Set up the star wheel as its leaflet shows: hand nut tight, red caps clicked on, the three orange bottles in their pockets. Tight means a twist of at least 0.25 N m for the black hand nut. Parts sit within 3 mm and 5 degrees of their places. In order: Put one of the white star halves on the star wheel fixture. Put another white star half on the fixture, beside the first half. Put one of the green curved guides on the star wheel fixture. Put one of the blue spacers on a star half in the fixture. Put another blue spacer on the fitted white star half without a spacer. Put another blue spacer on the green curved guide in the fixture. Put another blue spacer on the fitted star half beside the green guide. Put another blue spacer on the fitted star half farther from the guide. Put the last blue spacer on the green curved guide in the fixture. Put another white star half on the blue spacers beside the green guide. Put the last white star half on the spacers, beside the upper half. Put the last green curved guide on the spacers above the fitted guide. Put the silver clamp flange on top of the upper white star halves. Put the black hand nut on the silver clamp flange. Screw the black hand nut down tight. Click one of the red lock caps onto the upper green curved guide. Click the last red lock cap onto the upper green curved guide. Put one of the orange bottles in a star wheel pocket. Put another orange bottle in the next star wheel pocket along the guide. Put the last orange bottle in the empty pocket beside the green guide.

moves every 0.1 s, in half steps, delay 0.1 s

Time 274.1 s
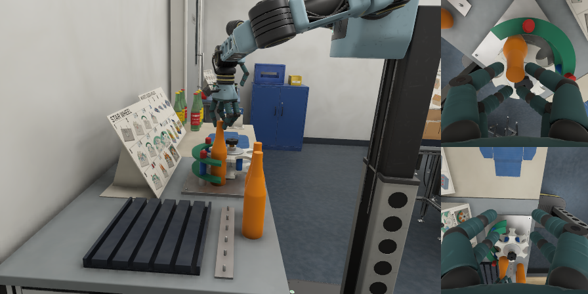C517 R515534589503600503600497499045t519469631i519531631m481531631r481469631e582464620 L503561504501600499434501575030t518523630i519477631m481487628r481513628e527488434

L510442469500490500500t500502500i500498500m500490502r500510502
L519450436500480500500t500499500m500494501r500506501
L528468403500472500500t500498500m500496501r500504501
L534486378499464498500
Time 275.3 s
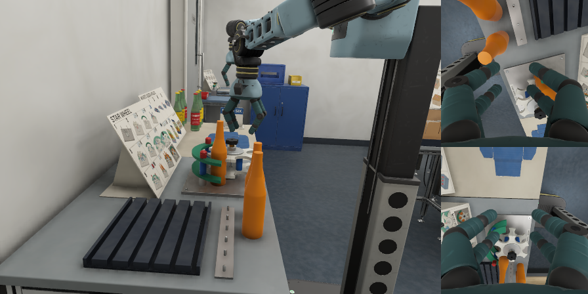C517 R515534589503600503600497499045t519469631i519531631m481531631r481469631e582464620 L516553454500600500405500531038t518527631i519473631m481473631r481527631e547479389

L538506368499460498500
L530504394499468498500
L522502424497476499500
L514502458
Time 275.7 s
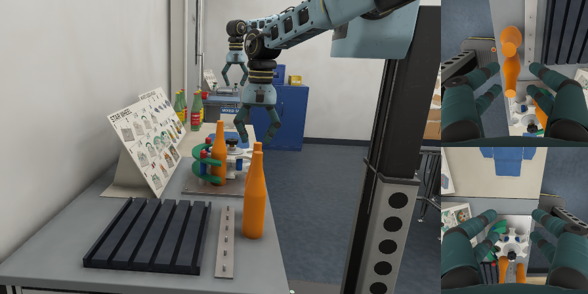C517 R515533589503600503600497499045t519469631i519531631m481531631r481469631e582464620 L522554434500600501401500510038t518527631i519473631m481473631r481527631e565473377

hold
L504500494
hold
hold
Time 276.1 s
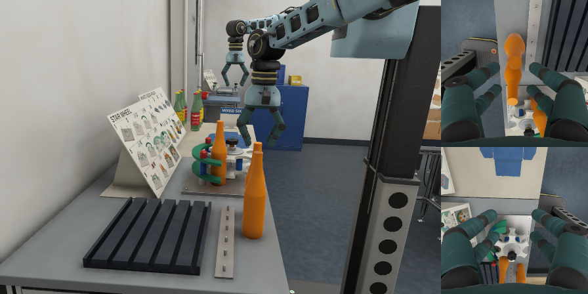C517 R515534589503600503600497499045t519469631i519531631m481531631r481469631e582464620 L523555430500600500400500506038t518527631i519473631m481473631r481527631e569472375

hold
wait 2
L502500504
hold
hold
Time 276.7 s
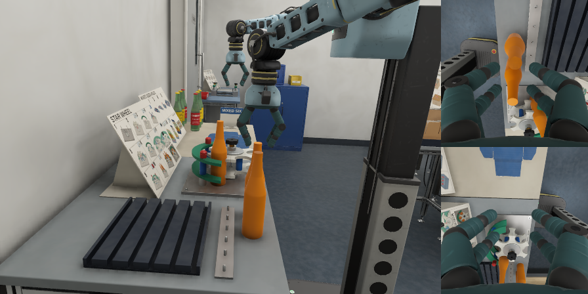C517 R515534589503600503600497499045t519469631i519531631m481531631r481469631e582464620 L523555430500600500400500506038t518527631i519473631m481473631r481527631e569472375

hold
hold
L503510501
L501524502
L501540502
